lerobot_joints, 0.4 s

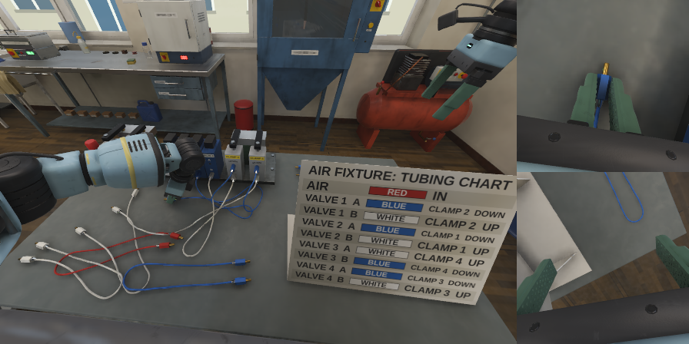R joints 132 35 -93 45 105 -104 -60, 621 -363 1190, 6 17 -98, 95 -31 0, 110. L joints 103 37 -100 85 68 -100 148, 530 332 875, -6 50 -86, 99 14 1, 15. Torso joints 451. Base. Head 5 44. Camera 168 7 1370, 72 6 -69, 9 -100 0
{"right_j1.pos": 132.5, "right_j2.pos": 35.1, "right_j3.pos": -93.0, "right_j4.pos": 44.5, "right_j5.pos": 105.0, "right_j6.pos": -103.8, "right_j7.pos": -59.7, "right_grip.pos": 100, "left_j1.pos": 102.7, "left_j2.pos": 37.4, "left_j3.pos": -100.1, "left_j4.pos": 84.8, "left_j5.pos": 67.9, "left_j6.pos": -99.6, "left_j7.pos": 147.6, "left_grip.pos": 13, "t1.pos": 451.4, "forward.pos": 0.0, "left.pos": 0.0, "turn_left.pos": 0.0, "pan.pos": 5.0, "tilt.pos": 44.0}

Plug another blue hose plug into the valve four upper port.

{"right_j1.pos": 132.5, "right_j2.pos": 35.2, "right_j3.pos": -93.0, "right_j4.pos": 44.8, "right_j5.pos": 105.0, "right_j6.pos": -103.8, "right_j7.pos": -59.6, "right_grip.pos": 100, "left_j1.pos": 105.3, "left_j2.pos": 38.6, "left_j3.pos": -98.6, "left_j4.pos": 87.4, "left_j5.pos": 68.9, "left_j6.pos": -102.6, "left_j7.pos": 146.5, "left_grip.pos": 0, "t1.pos": 451.3, "forward.pos": 0.0, "left.pos": 0.0, "turn_left.pos": 0.0, "pan.pos": 5.1, "tilt.pos": 43.9}
